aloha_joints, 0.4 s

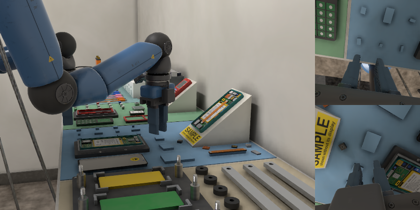R joints -33 12 99 0 -111 85, 432 11 39, 0 0 -100, -79 -61 0, 25. L joints -26 -39 142 0 -103 -153, 187 162 39, 0 0 -100, 1 -100 0, 30. Torso joints 699. Base. Camera 224 -891 314, 22 95 -22, 97 -23 0
[-0.460, -0.682, 2.474, 0.003, -1.790, -2.669, 0.32, -0.571, 0.201, 1.726, 0.002, -1.931, 1.482, 0.27, 0.699, 0.000, 0.000, 0.000]

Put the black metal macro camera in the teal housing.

[-0.461, -0.682, 2.474, 0.003, -1.788, -2.668, 0.32, -0.515, 0.314, 1.553, 0.001, -1.873, 1.198, 0.27, 0.699, 0.000, 0.000, 0.000]
